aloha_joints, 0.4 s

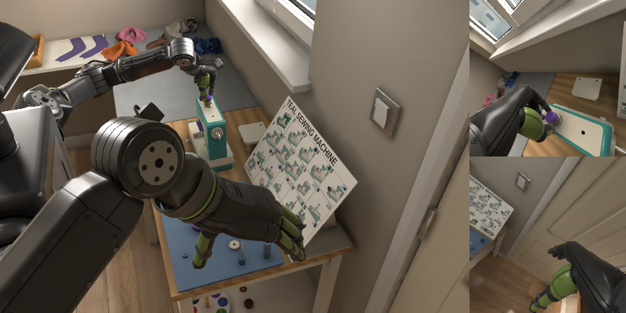R joints 8 117 32 111 -67 82 -146, 360 -334 511, 0 0 -100, 100 0 0, 96, tips 15 -12 123, 21 106 124, 4 106 125, -13 107 122, -28 104 102. L joints 51 65 -35 100 41 -97 65, 502 473 247, 0 0 -100, -66 -75 0, 10, tips 15 -28 124, 16 -62 125, 6 -44 73, -10 -40 64, -21 -39 58. Torso joints 424. Base. Camera 261 -632 930, 22 73 -64, 96 -30 -1
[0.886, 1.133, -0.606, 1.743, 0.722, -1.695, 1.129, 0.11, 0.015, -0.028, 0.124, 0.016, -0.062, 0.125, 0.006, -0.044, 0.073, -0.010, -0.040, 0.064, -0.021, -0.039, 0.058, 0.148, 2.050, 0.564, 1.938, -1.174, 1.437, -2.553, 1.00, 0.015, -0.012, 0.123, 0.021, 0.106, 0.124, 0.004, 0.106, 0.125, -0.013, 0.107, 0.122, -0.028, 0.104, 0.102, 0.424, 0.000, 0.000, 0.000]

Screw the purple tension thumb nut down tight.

[0.811, 1.258, -0.567, 1.743, 0.953, -1.398, 0.749, 0.00, 0.017, -0.047, 0.118, 0.018, -0.044, 0.119, 0.006, -0.044, 0.069, -0.010, -0.040, 0.060, -0.020, -0.039, 0.054, 0.147, 2.051, 0.565, 1.936, -1.173, 1.438, -2.554, 1.00, 0.015, -0.012, 0.123, 0.021, 0.106, 0.124, 0.004, 0.106, 0.125, -0.013, 0.107, 0.122, -0.028, 0.104, 0.102, 0.424, 0.000, 0.000, 0.000]
